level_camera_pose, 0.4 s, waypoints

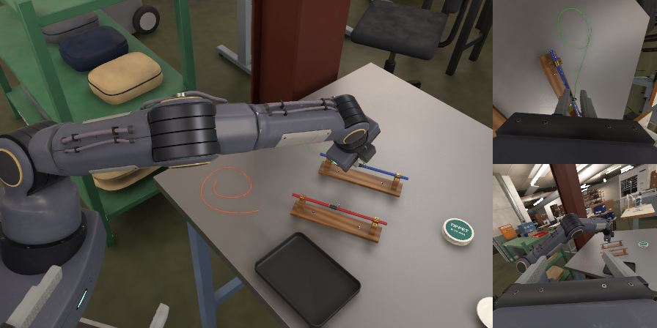R -145 437 234, 25 9 97, 95 20 -26, 110. L 253 705 723, 34 84 43, 64 -54 54, 20. Camera 1595, 0 71 70, 100 0 0
R464609308525509597595520474110 L563676431534584543564446554020

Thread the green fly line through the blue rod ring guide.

L567679425555571544574434514020
